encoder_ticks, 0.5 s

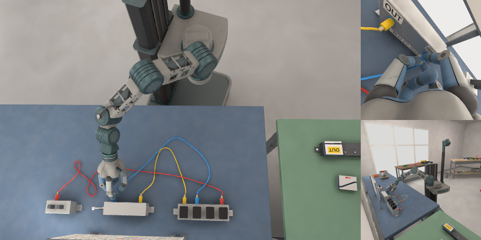R joints 68 57 53 74 -41 13 60, -37 -757 45, 26 -74 -62, -94 -33 0, 2, tips 0 -11 158, 22 0 158, 0 11 160, 24 0 99. Torso joints 552. Base. Camera 306 -721 1292, -15 27 -95, 94 35 -5
2822,2695,2654,2891,1586,2192,2729,2,0,-11,158,22,0,158,0,11,160,24,0,99,552,0,0,2048

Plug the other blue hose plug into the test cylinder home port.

2822,2695,2655,2890,1584,2192,2728,0,0,-18,158,26,0,158,0,14,159,24,0,99,552,0,0,2047
